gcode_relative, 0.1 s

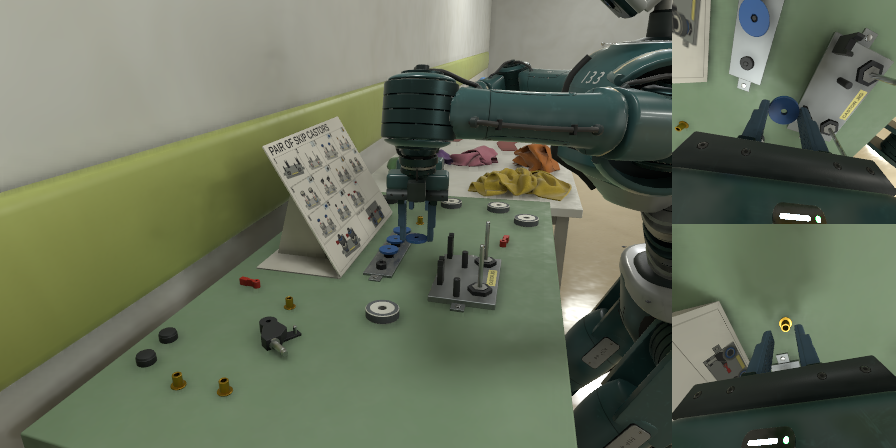R 451 -259 901, 0 -1 -100, -100 -1 0, 30. L 391 66 947, 1 0 -100, -99 -14 -1, 40. Base. Camera 213 946 1290, 34 -88 -34, -94 -35 -4

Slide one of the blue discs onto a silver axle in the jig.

T2 G91 G1 X-19.4 Y6.3 Z8.1 A0.3 B-0.2 C-2.2 S1.4
